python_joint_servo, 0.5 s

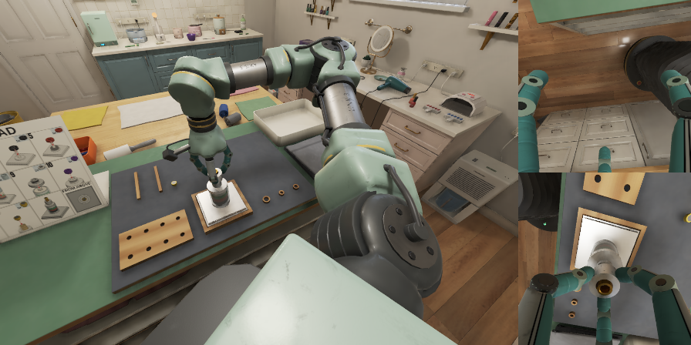R joints 112 58 -105 121 -112 105 -113, 409 -278 169, 0 0 -100, 79 -62 0, 31, tips 0 -23 146, 19 12 146, -22 12 146. L joints -16 127 23 119 -84 91 -79, 367 355 261, 0 0 -100, 0 -100 0, 142, tips 0 82 147, 71 -41 147, -71 -41 147. Torso joints 395. Base. Head -51 45. Camera 76 -63 552, 44 -55 -71, -77 -63 0
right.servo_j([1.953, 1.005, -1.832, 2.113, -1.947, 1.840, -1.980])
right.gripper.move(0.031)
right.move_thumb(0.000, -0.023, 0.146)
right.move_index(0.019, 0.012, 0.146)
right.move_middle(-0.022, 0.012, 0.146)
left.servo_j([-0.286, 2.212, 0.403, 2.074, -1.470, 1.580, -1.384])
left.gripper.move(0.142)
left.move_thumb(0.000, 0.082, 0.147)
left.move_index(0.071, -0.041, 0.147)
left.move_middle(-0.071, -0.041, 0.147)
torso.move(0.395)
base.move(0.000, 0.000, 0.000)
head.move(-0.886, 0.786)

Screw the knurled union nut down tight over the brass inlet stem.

right.servo_j([1.929, 1.009, -1.838, 2.119, -1.961, 1.818, -1.966])
right.gripper.move(0.016)
right.move_thumb(0.000, 0.002, 0.134)
right.move_index(-0.008, -0.004, 0.128)
right.move_middle(0.008, -0.008, 0.126)
